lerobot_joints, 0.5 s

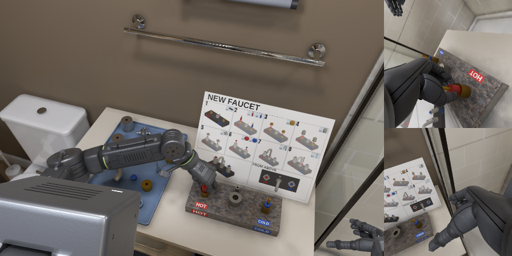R joints 10 76 -1 123 79 -54 76, 487 -276 262, 16 74 -65, 92 -35 -18, 81, tips 13 -10 103, 18 89 104, 3 90 105, -11 90 102, -24 88 86. L joints 50 41 -56 101 78 -63 -46, 512 95 91, 23 0 -97, -4 100 -1, 12, tips 13 -25 104, 20 -50 105, 5 -50 105, -9 -36 47, -18 -35 43. Torso joints 761. Base. Camera 69 -142 885, 58 38 -72, 56 -83 1
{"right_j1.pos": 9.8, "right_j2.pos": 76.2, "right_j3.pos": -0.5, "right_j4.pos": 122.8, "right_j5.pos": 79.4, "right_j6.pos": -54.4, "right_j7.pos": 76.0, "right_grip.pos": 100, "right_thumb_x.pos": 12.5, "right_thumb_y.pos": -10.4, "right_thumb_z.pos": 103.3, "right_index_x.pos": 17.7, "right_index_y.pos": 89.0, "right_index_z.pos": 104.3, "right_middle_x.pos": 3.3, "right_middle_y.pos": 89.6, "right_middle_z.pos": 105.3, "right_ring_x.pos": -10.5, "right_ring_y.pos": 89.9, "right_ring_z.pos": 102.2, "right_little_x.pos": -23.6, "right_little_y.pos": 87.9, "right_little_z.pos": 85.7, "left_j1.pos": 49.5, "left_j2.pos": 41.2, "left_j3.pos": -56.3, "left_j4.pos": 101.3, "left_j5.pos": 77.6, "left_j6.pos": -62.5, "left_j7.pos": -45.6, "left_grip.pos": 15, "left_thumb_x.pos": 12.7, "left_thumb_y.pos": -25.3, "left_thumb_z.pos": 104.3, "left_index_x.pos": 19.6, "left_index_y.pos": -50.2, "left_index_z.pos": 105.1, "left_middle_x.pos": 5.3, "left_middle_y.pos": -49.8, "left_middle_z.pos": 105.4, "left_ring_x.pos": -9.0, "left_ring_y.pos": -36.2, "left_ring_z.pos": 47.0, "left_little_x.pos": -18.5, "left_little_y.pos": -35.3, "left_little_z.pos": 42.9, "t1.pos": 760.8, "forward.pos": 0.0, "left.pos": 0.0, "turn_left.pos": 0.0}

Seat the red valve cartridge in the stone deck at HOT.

{"right_j1.pos": 10.6, "right_j2.pos": 75.9, "right_j3.pos": -1.2, "right_j4.pos": 122.6, "right_j5.pos": 79.2, "right_j6.pos": -54.6, "right_j7.pos": 75.9, "right_grip.pos": 100, "right_thumb_x.pos": 12.5, "right_thumb_y.pos": -10.3, "right_thumb_z.pos": 103.3, "right_index_x.pos": 17.8, "right_index_y.pos": 89.0, "right_index_z.pos": 104.3, "right_middle_x.pos": 3.3, "right_middle_y.pos": 89.6, "right_middle_z.pos": 105.3, "right_ring_x.pos": -10.6, "right_ring_y.pos": 89.9, "right_ring_z.pos": 102.2, "right_little_x.pos": -23.6, "right_little_y.pos": 87.8, "right_little_z.pos": 85.8, "left_j1.pos": 48.4, "left_j2.pos": 40.8, "left_j3.pos": -56.7, "left_j4.pos": 100.0, "left_j5.pos": 77.1, "left_j6.pos": -61.3, "left_j7.pos": -47.0, "left_grip.pos": 0, "left_thumb_x.pos": 14.7, "left_thumb_y.pos": -43.5, "left_thumb_z.pos": 98.2, "left_index_x.pos": 17.9, "left_index_y.pos": -40.5, "left_index_z.pos": 101.5, "left_middle_x.pos": 4.9, "left_middle_y.pos": -42.1, "left_middle_z.pos": 101.8, "left_ring_x.pos": -8.7, "left_ring_y.pos": -35.9, "left_ring_z.pos": 47.0, "left_little_x.pos": -18.1, "left_little_y.pos": -35.4, "left_little_z.pos": 43.1, "t1.pos": 760.7, "forward.pos": 0.0, "left.pos": 0.0, "turn_left.pos": 0.0}
